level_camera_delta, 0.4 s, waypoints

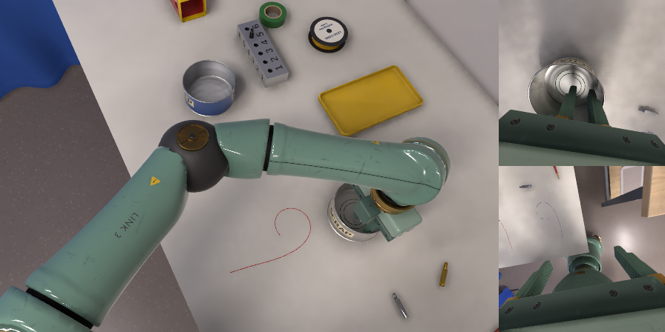R 200 462 -145, 0 100 0, 49 0 -87, 110. L 245 703 239, -1 100 0, 46 1 -89, 20. Base. Camera 732, 5 90 43, 100 -6 0

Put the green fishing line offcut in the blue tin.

R500500500 L501514500500500500500 B500500500
